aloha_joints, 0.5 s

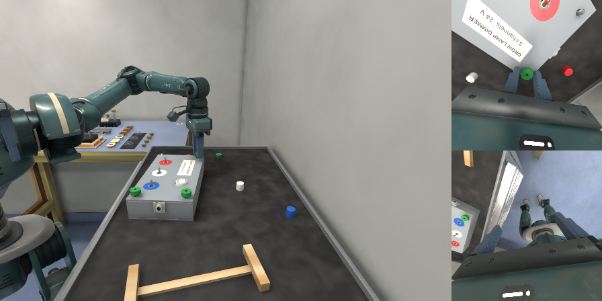R joints 126 7 -80 97 -52 97 -84, 284 51 1301, 0 0 -100, 0 -100 0, 110. L joints 58 126 -57 112 -72 89 61, 206 557 1162, 0 1 -100, -94 34 1, 29. Torso joints 495. Base. Camera 778 105 1457, -65 66 -37, 70 71 3
[1.019, 2.196, -0.995, 1.953, -1.252, 1.557, 1.067, 0.26, 2.205, 0.114, -1.402, 1.686, -0.911, 1.701, -1.469, 1.00, 0.495, 0.000, 0.000, 0.000]

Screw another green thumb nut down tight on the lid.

[0.903, 2.243, -0.961, 1.953, -1.194, 1.477, 1.928, 0.26, 2.205, 0.114, -1.403, 1.686, -0.911, 1.701, -1.468, 1.00, 0.495, 0.000, 0.000, 0.000]
